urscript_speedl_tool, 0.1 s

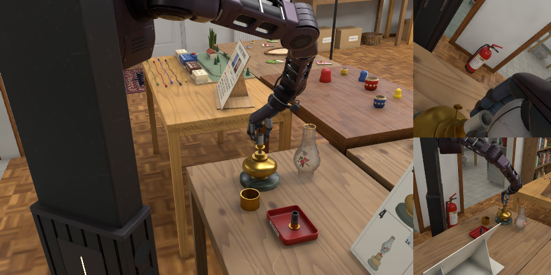R 144 528 1051, 0 100 1, -100 0 1, 12, tips 12 25 105, 19 50 106, 5 49 105, -9 36 47, -18 35 43. Base. Camera 684, -2 44 90, 100 5 0

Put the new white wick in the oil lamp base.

speedl(in_tool([0.003, -0.001, 0.025, 0.00, 0.00, 0.00]), a=5)
rq_move(255)
set_thumb([0.000, 0.000, 0.000])
set_index([0.000, 0.000, 0.000])
set_middle([0.000, 0.000, 0.000])
set_ring([0.000, 0.000, 0.000])
set_little([0.000, 0.000, 0.000])
set_base([0.000, 0.000, 0.00])
